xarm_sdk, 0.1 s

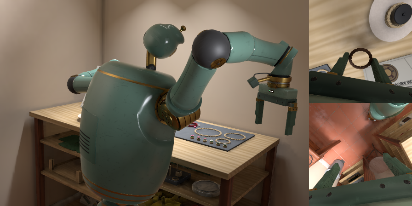R 324 -422 278, 0 0 -100, 0 100 0, 110. L 239 661 104, 0 -1 -100, 15 99 -1, 57. Base. Camera -490 -1164 565, 46 86 -22, 88 -47 5
right.set_servo_cartesian([323.7, -422.2, 277.8, 179.9, 0.0, 179.9])
right.set_gripper_position(850)
left.set_servo_cartesian([239.2, 661.0, 103.8, -179.7, 0.0, 171.6])
left.set_gripper_position(442)
base.move(0.0, 0.0, 0.0)

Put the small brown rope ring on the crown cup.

right.set_servo_cartesian([324.0, -422.2, 277.9, 179.9, -0.1, 179.9])
left.set_servo_cartesian([195.3, 697.9, 103.4, -180.1, -0.4, 171.4])
left.set_gripper_position(365)
base.move(0.0, 0.1, 0.0)
